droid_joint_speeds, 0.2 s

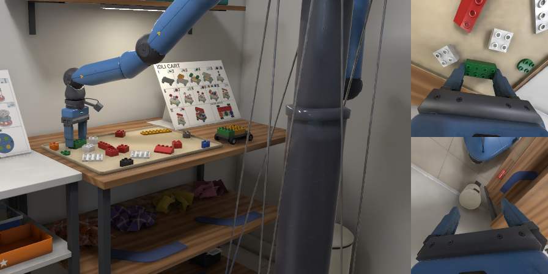R joints 20 -14 122 0 -108 0, 325 -303 115, 0 0 -100, 34 94 0, 94. L joints 47 36 39 0 -75 0, 450 608 24, 0 0 -100, -73 69 0, 62. Torso joints 815. Base. Camera -1282 786 487, 90 -35 -25, -35 -94 4

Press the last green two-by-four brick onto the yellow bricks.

[0.00, 0.00, 0.00, 0.00, 0.00, 0.00, 0.00, 0.00, -0.03, 0.11, 0.00, -0.08, 0.00, 0.44, 0.000, 0.000, 0.000, 0.00]
